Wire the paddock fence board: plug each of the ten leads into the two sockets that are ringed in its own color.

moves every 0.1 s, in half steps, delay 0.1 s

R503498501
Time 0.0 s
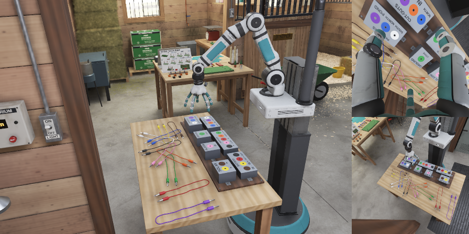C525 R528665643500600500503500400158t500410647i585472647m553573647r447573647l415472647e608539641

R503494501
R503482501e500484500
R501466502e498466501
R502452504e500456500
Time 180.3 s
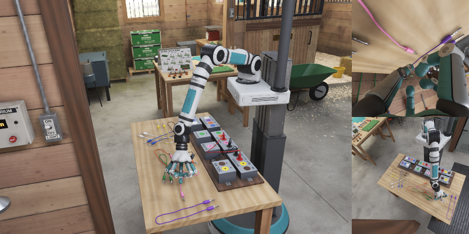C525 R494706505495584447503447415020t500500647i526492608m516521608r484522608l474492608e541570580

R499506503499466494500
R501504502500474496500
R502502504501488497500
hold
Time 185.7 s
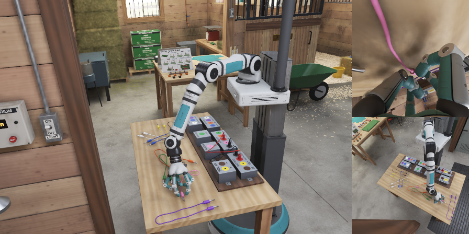C525 R494723506513584447520445419049t500528600i526492608m520528647r480528646l474492608e535591580

Rm497496501r503496501
hold
Rm497496501r503496501
Rm497496501r503495501
Rm497496501r503495501
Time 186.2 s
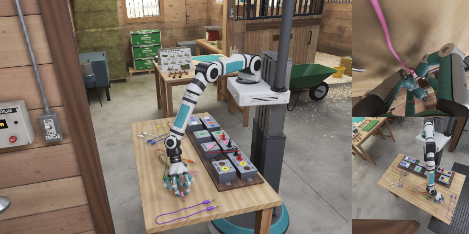C525 R494723506513584447520445419042t500528600i526492608m517524648r483524648l474492608e535591580

Rm497495501r503495501
Rm496495500r504495500
Rm495494499r505494499
Rm495493498r505494498
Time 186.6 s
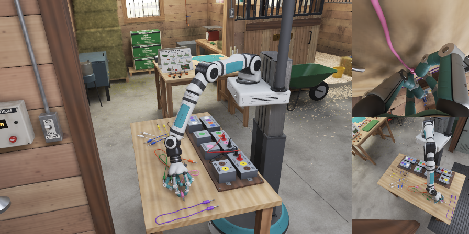C525 R494723506513584447520445419035t500528600i526492608m514519649r486519649l474492608e535591580

Rt500500499m494492497r506493497
Rm494494497
Rm494497498r506496498
R502500504t500500501r506498498
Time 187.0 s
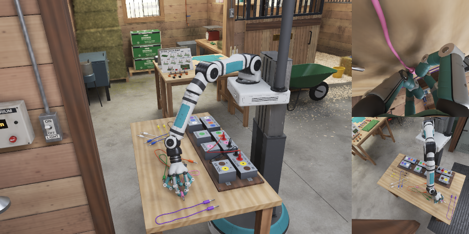C525 R494723505513584447520445419030t500528599i526492608m513515648r487515648l474492608e535591580

hold
hold
R503496503
R503488503
R503478501
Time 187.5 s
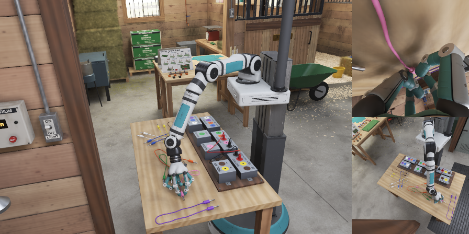C525 R494723506513584447520445419029t500528600i526492608m513515648r487515648l474492608e535591580

R501464502498502501500
R503440503496514502500
R503414503494528502500
R505400502493532503500
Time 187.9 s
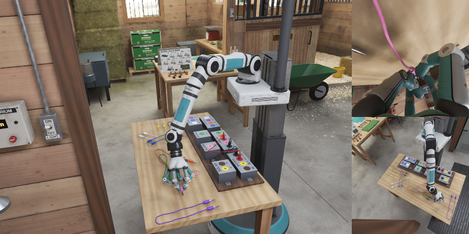C525 R494713506508583444514444419029t500528600i526492608m513514648r487514648l474492608e536582581

R506404504495530504500
R503440503497518503500
hold
R501500502
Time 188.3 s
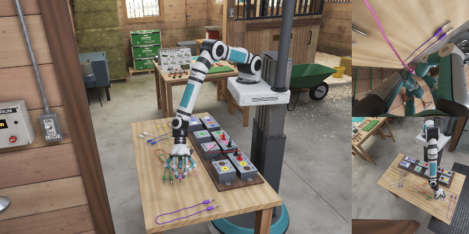C525 R494697506496581441501441419029t500528600i526492608m513514648r487514648l474492608e542564582

hold
R503496503500500500500
hold
R503492503500502500500
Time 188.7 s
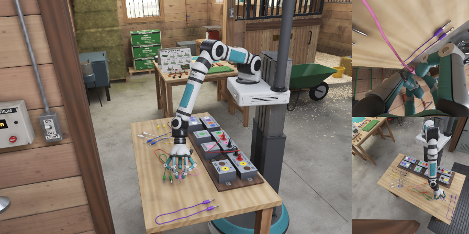C525 R494697506496581441501441419029t500528600i526492608m513514648r487514648l474492608e542564583

R508470508501516502500
R513446516502530504500
R522440530503536503500
R526446541507536501500
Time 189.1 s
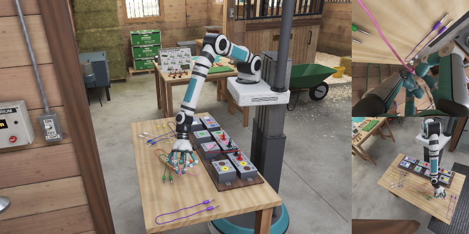C525 R495690508486581443490442419029t500528600i526492608m513514648r487514648l474492608e545556583

R530454548511536500500
R533460551512536497500
R536466552511536495500
R534470553512534493500
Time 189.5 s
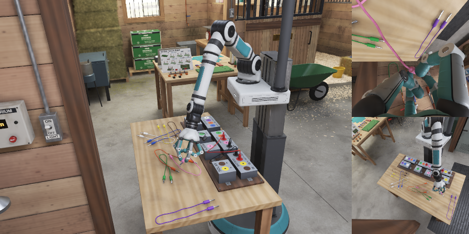C525 R501680518473585455467448421029t500528600i526492608m513514648r487514648l474492608e555542587

R535474555514534492500
R535476555513534490500
R534478553511534486500
R534480553510532483500
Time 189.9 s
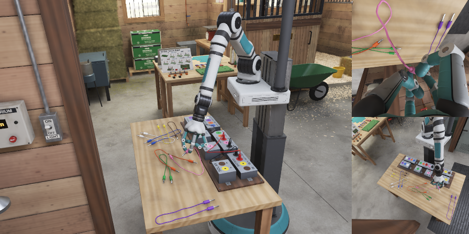C525 R508675530469590471444458428029t500528600i526492608m513514648r487514648l474492608e563533591

R534482553508534479500
R531484552506532480500
R527486547506530480500
R526486545506530478500
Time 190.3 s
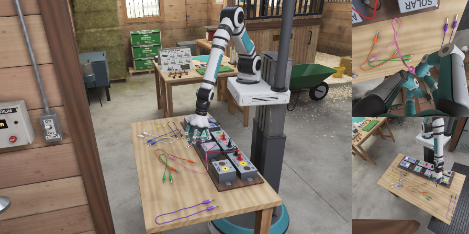C525 R515671542477596483423471442029t500528600i526492608m513514648r487514648l474492608e567528596

R525488543503530477500
R523490542500530476500
R523492542499530477500
R522492541499530477500
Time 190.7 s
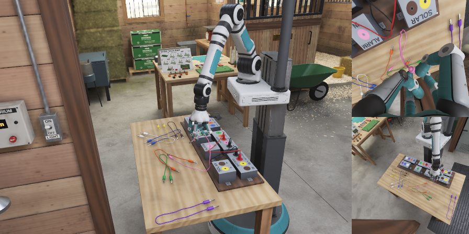C525 R520669551491599488409487461029t500528600i526492608m513514648r487514648l474492608e568525600

R521492539498528475500
R519494538496528476500
R519494538494528476500
R519494538494528476500
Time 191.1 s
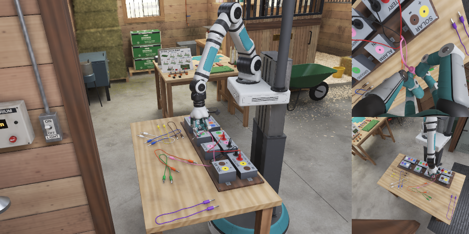C525 R525668560508598485401506485029t500528600i526492608m513514648r487514648l474492608e566523607

R520496535494528476500
R520498535492528477500
R517498534492528477500
R517498534491528475500
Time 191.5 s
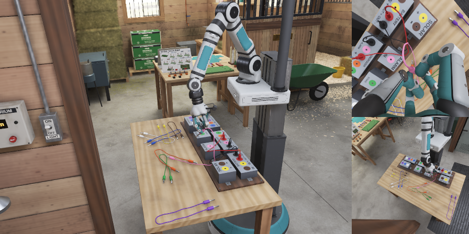C525 R529668566520595477402521503029t500528600i526492608m513514648r487514648l474492608e564523610

R518500531490528476500
R518500531490528478500
R518500531491530480500
R515500530489530481500
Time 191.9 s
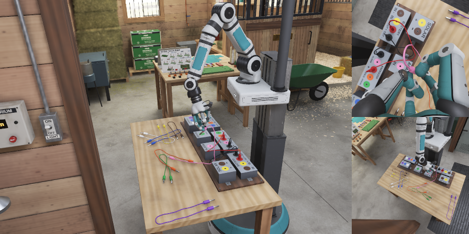C525 R533668573530588464412540524029t500528600i526492608m513514648r487514648l474492608e559523616

R515502529489528481500
R516504528489528479500
R516504528489530479500
R516504528489530481500
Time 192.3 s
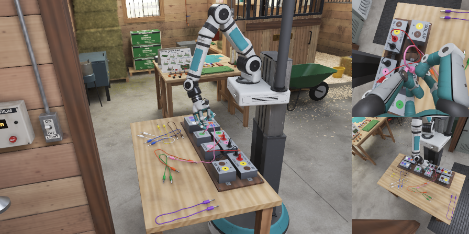C525 R536668578534581451424554537029t500528600i526492608m513514648r487514648l474492608e556525620

R516506526490530482500
R515510524488530481500
R511514521488530481500
R510518518489530481500
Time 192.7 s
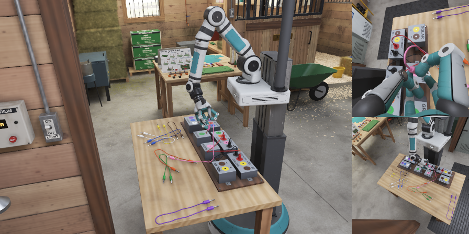C525 R539671583531570435446569548029t500528600i526492608m513514648r487514648l474492608e548529628

R507524512489530481500
R505528507488530481500
R503532503486530482500
R503536503488526483500
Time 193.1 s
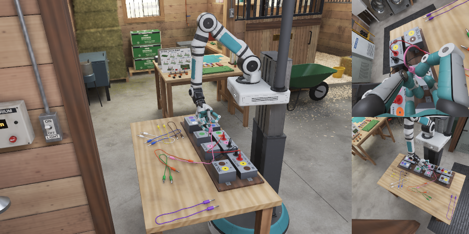C525 R539676584525561425465578551029t500528600i526492608m513514648r487514648l474492608e540536632

R503546503494516485500
R503552503498506490500
R501542502499502494500
R501528502
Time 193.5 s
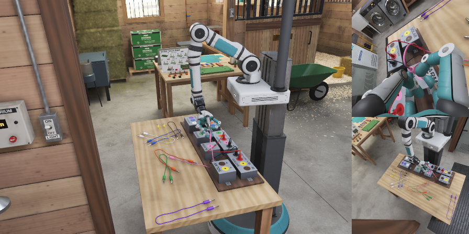C525 R539687584523554419479584551029t500528600i526492608m513514648r487515648l474492608e528551634

R503512503
hold
hold
hold
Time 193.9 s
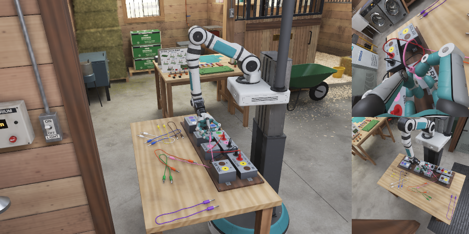C525 R539688584523555420479584551029t500528600i526492608m513514648r487515648l474492608e527552634

R503500501498500496500
R501502502498500494500
R502504504497500497500
R502506504
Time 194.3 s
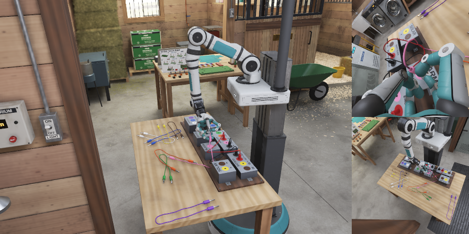C525 R539689584525553419481585550029t500528600i526492608m513514648r487515648l474492608e526554635

R503508501
R503510501
R501510502
R501510502
